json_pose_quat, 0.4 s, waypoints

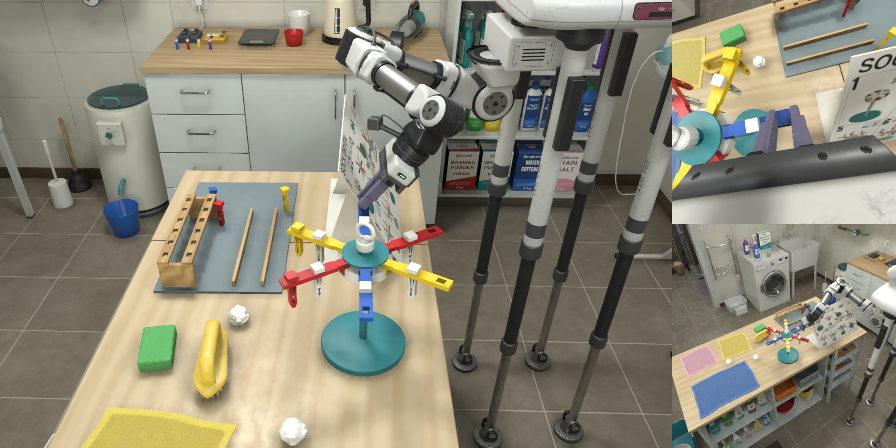R 585 386 1116, 61 -5 -79, -9 -100 0, 19. Base. Camera 693 1379 1741, -4 -82 -57, -100 6 -1
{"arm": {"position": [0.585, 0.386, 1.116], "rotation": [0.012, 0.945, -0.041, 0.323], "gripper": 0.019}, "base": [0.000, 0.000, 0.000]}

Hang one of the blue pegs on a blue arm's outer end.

{"arm": {"position": [0.585, 0.386, 1.106], "rotation": [0.012, 0.943, -0.041, 0.329], "gripper": 0.000}}
